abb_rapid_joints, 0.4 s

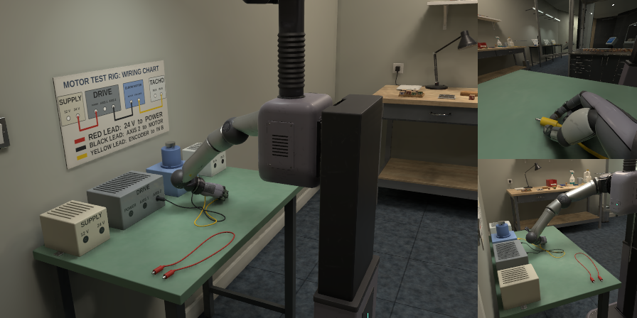R joints 76 16 35 38 102 96 36, 467 -350 11, 6 -76 -64, -100 -8 0, 4, tips 13 26 104, 13 48 105, 5 37 59, -9 34 53. Torso joints 845. Base. Camera -356 1034 660, 45 -84 -30, -88 -47 -3
MoveAbsJ [75.6,15.8,34.8,38.4,101.9,96.0,36.1], vmax, fine, tool0;
g_MoveTo 3.5;
Set_thumb [12.9,26.5,103.8];
Set_index [13.4,48.1,104.8];
Set_middle [5.2,37.1,59.4];
Set_ring [-8.6,34.1,52.6];
Set_torso [844.7];
Set_base [0.0,0.0,0.0];

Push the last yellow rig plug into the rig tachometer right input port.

g_MoveTo 0.0;
Set_thumb [13.9,36.1,101.0];
Set_index [15.4,39.1,101.8];
Set_middle [5.2,37.2,54.8];
Set_ring [-8.6,34.1,49.5];
Set_base [0.1,0.0,0.0];
